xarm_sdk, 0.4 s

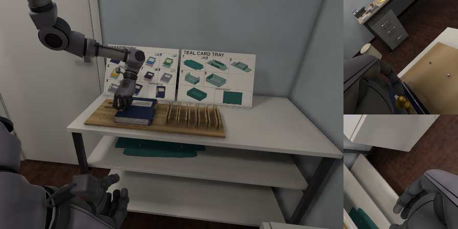R 273 -207 183, 37 90 -23, 26 -34 -91, 16, tips 15 31 124, 22 62 125, 5 62 125, -12 63 122, -31 63 109. L 289 371 55, -1 1 -100, 49 87 1, 10, tips 15 -28 108, 22 -61 109, 5 -45 62, -12 -43 56, -28 -40 51. Base. Camera 297 -485 491, 23 85 -48, 97 -23 5
right.set_servo_cartesian([273.2, -206.8, 183.3, -104.1, -20.9, -17.1])
right.set_gripper_position(141)
right.move_thumb(15.1, 31.2, 124.3)
right.move_index(21.8, 62.2, 125.3)
right.move_middle(5.0, 62.1, 125.2)
right.move_ring(-12.2, 62.6, 121.7)
right.move_little(-31.5, 63.3, 108.8)
left.set_servo_cartesian([289.1, 371.4, 55.0, 179.7, -0.6, 150.4])
left.set_gripper_position(84)
left.move_thumb(14.7, -28.3, 108.0)
left.move_index(22.2, -61.1, 108.8)
left.move_middle(5.0, -44.7, 62.5)
left.move_ring(-11.8, -42.6, 55.6)
left.move_little(-27.7, -40.0, 51.2)
base.move(0.0, 0.0, 0.0)

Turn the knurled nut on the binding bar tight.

right.set_servo_cartesian([273.0, -206.8, 183.2, -104.2, -20.9, -17.2])
right.set_gripper_position(142)
right.move_thumb(15.5, 31.1, 124.4)
right.move_index(22.2, 62.9, 125.3)
right.move_middle(5.0, 62.3, 125.8)
right.move_ring(-12.4, 62.8, 121.8)
right.move_little(-31.2, 63.4, 108.8)
left.set_servo_cartesian([290.3, 374.3, 55.5, 179.9, 0.0, 201.1])
left.set_gripper_position(105)
left.move_thumb(15.7, -27.6, 108.0)
left.move_index(22.2, -65.1, 108.8)
left.move_middle(5.0, -43.7, 68.5)
left.move_ring(-11.7, -40.3, 63.9)
left.move_little(-26.7, -37.8, 56.5)
base.move(0.0, 0.2, 0.0)
